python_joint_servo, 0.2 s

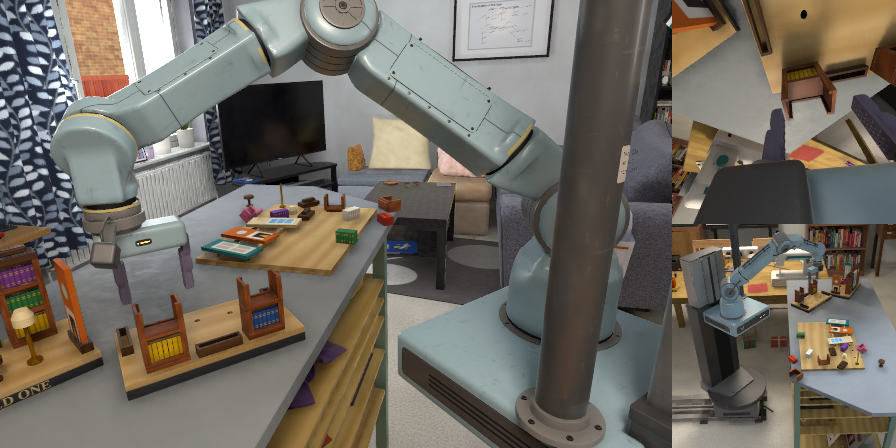R joints -46 47 34 78 -48 74 66, 316 544 134, -1 0 -100, -5 -100 0, 67. Torso joints 563. Camera -281 599 393, 80 -50 -32, -54 -84 -4
arm.servo_j([-0.797, 0.827, 0.596, 1.369, -0.830, 1.286, 1.149])
arm.gripper.move(0.067)
torso.move(0.563)

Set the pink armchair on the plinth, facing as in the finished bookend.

arm.servo_j([-0.712, 0.796, 0.637, 1.409, -0.862, 1.272, 1.091])
arm.gripper.move(0.052)
